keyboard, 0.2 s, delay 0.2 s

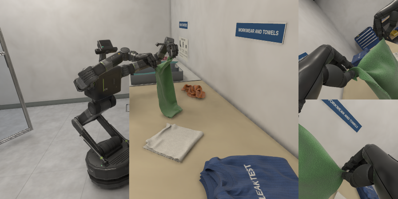R 19 298 1331, 60 78 -18, 75 -62 -22, 0, tips 16 40 124, 22 53 127, 3 49 125, -13 47 122, -28 49 109. L 149 273 1504, 4 79 -62, -3 62 79, 0, tips 19 -43 123, 23 -58 128, 2 -48 126, -12 -47 122, -28 -49 109. Base. Camera 1458, -2 37 93, 100 6 0

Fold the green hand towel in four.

R> a18 f16 w15 i1 j3 L> a18 f16 w15 i3 e1
